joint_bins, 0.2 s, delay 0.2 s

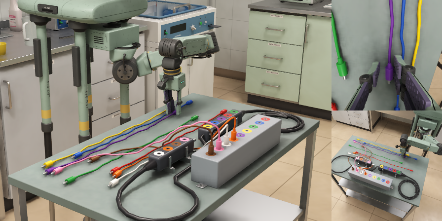R joints -39 107 72 119 67 104 5, 577 -133 877, 0 12 -99, -100 -1 0, 25. Torso joints 531. Base. Camera 1705 -1760 1576, -55 77 -33, 81 59 1

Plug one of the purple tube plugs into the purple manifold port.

128 127 130 129 130 127 128 54 128 128 128 128
